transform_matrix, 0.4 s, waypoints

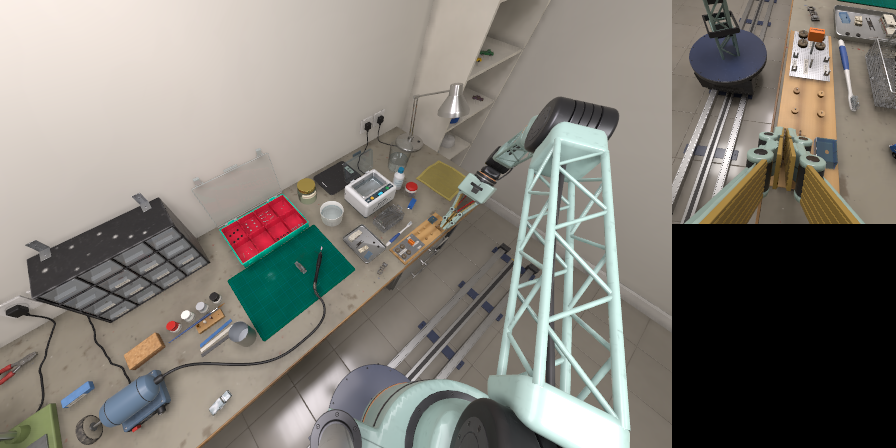R 827 -26 802, -51 30 -81, 51 86 0, 2. Base. Camera 47 234 1758, 53 19 -83, 34 -94 0
matrix: -0.693 0.512 -0.508 0.827 0.414 0.859 0.301 -0.026 0.590 -0.002 -0.807 0.802; gripper: 0.002
base: 0.000 0.000 0.000

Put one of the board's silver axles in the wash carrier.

matrix: -0.693 0.512 -0.508 0.827 0.414 0.859 0.301 -0.026 0.590 -0.001 -0.807 0.804; gripper: 0.000
